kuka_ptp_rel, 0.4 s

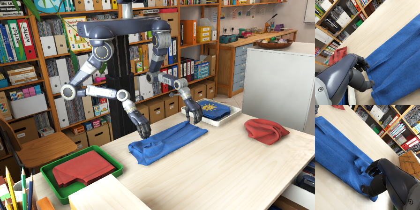R joints -50 -40 13 120 -21 -50 47, 319 -153 67, 6 0 -100, 100 8 6, 41, tips 15 19 124, 21 75 126, 4 74 125, -13 75 121, -27 77 109. L joints -14 -22 7 111 2 -50 1, 387 172 53, 3 -1 -100, -99 10 -3, 40, tips 15 -19 124, 21 -75 126, 4 -74 125, -12 -75 122, -27 -77 109. Torso joints 632. Base. Camera 1251 -853 717, -70 61 -38, 67 74 -5

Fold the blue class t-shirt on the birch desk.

R: PTP_REL {A1 -4.73, A2 0.78, A3 3.60, A4 4.82, A5 6.10, A6 -5.45, A7 -5.91}
R: GRIP(40.6)
L: PTP_REL {A1 -0.53, A2 0.50, A3 3.56, A4 4.91, A5 6.18, A6 -7.12, A7 -8.36}
L: GRIP(40.2)
